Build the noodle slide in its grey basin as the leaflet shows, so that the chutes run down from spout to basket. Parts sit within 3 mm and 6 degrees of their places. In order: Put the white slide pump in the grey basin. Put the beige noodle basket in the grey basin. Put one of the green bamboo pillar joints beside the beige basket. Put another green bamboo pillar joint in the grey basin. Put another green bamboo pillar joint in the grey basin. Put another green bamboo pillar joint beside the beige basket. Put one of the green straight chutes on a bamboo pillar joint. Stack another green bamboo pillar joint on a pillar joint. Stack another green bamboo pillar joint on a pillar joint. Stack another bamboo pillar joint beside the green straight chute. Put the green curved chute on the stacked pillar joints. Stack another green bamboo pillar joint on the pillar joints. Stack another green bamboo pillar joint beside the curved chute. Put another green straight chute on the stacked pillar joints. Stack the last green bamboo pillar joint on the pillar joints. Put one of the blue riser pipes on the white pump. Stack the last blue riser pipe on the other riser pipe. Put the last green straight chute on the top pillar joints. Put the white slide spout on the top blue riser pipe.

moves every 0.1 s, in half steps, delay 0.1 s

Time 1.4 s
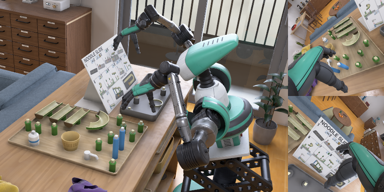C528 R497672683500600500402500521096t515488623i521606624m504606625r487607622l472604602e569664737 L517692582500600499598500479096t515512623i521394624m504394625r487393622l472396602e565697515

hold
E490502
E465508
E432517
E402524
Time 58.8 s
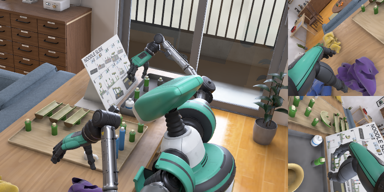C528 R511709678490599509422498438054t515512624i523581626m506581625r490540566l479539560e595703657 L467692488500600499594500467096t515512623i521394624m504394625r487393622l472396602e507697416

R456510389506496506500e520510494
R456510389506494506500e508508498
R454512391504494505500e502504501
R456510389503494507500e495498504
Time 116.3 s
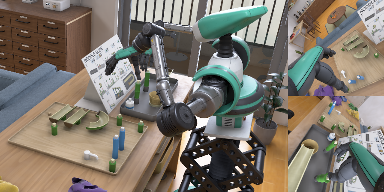C528 R526701699502600500451501413054t515512625i524582626m506581626r490540565l478540558e614663746 L499654579500600499595499467096t515512623i521394624m504394625r487393622l472396602e544658507

R493516390499504502500
R493518390499504502500
R492518389499506502500
R495518389e441500485
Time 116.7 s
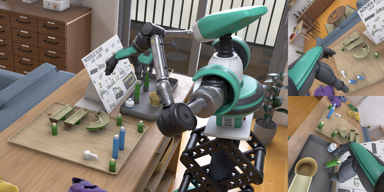C528 R524705676502600500447501415054t515512625i524582626m506581626r490540566l479540559e604664744 L499654579500600499595499467096t515512623i521394624m504394625r487393622l472396602e544658507

R495518389499504502500e434498480
R493518390499506502500e428500474
R493520390499506502500e424504467
R495518389499504502500e420502457
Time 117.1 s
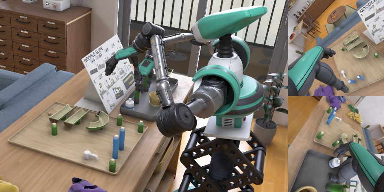C528 R523709652501600500444501417054t515512625i524582626m506581626r490540566l479540559e588664738 L499654579500600499595499467096t515512623i521394624m504394625r487393622l472396602e544658507

R495518389499504502500
R493518390499506502500
R493518390499506502500
R493518390501506503500e424504426
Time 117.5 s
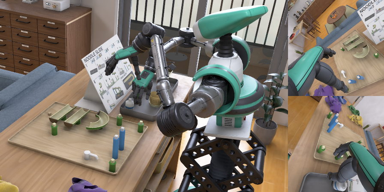C528 R522713629501600500442500419054t515512625i524582626m506581626r490540566l479540559e571665726 L499654579500600499595499467096t515512623i521394624m504394625r487393622l472396602e544658507

R496522397e433506424
R496536430499504502500e457516445
R496548466
R498534492
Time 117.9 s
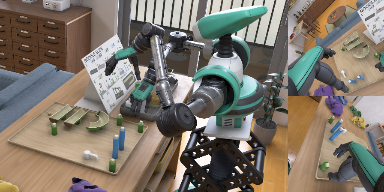C528 R521721613500600500439501420054t515512625i524582626m506581626r490540566l479540559e561668714 L499655579500600499595499467096t515512623i521394624m504394625r487393622l472396602e544658507

R500514500
hold
hold
R499498502496500492500t500503500i500497500m500496500
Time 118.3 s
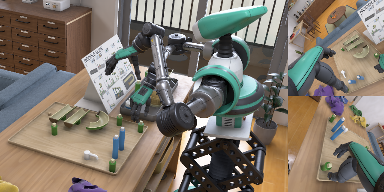C528 R521723613500600500439500421054t515512625i524582626m506581626r490540566l479540559e561669714 L499654579500600499595499467096t515512623i521394624m504394625r487393622l472396602e544658507

R499500504490498486500t500505500i500495500m500494500
R498504506484498480500
R498510506484498477500t500505500i500495500m500496500
R499528504485498478500t500501499i500498499m500498499
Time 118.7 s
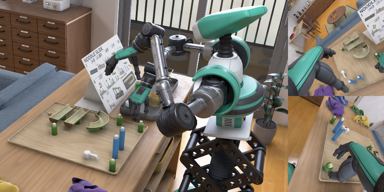C528 R521723614514599491440501420044t515517625i524577626m506575626r490540566l479540559e563673716 L499654579500600499595499467096t515512623i521394624m504394625r487393622l472396602e544658507

R501546503488498482500t500506499i500496499m500496499r500500499
R501554503492498490500t500501500i500499500m501500500r499500500
R501548503t500504500i500498500m500498500
R502530501t500499500i500500501m500501500r500500501
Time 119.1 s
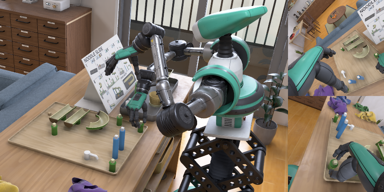C528 R522733614522596485442500419038t515520624i524574625m506573625r490540566l479540559e564680716 L499654579500600499595499467096t515512623i521394624m504394625r487393622l472396602e544658507

Rm500501500
hold
Ri500500499
Rt500502500i500495499m500497500
Rt500505500i500493499m500495500
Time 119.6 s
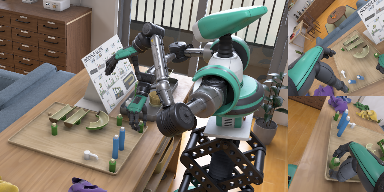C528 R522735614522596485441500419039t515520624i524573625m506574625r490540566l479540559e565681716 L499654579500600499595499467096t515512623i521394624m504394625r487393622l472396602e544658507

Ri500495500m500495500
Rt500504500i500496500m500495500
Rt500503500i500496500m500495500
Rt500503500i500496500m500495500
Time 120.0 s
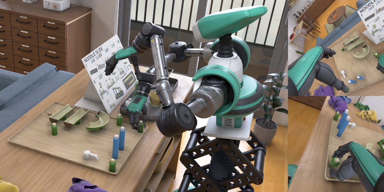C528 R522735614522596485441500419027t515525624i524567625m506567625r490540566l479540559e565681716 L499654579500600499595499467096t515512623i521394624m504394625r487393622l472396602e544658507

Rt500503500i500496500m500495500
Rt500504500i500496500m500495500
R500500500t500501500i499500500m500499500
Rt500507498i499498499m500497498r500500499l500500499
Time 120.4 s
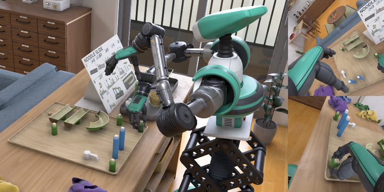C528 R522735614522596485441500419022t515526625i524563626m506563626r490540566l479540559e565681716 L499654579500600499595499467096t515512623i521394624m504394625r487393622l472396602e544658507

Rt501514496i499495498m500495497r500500497l500500497
R500500500t501517495i499492497m499492496
R500494500r500500497
R500470500i499492498r500500497l501501498e496480502
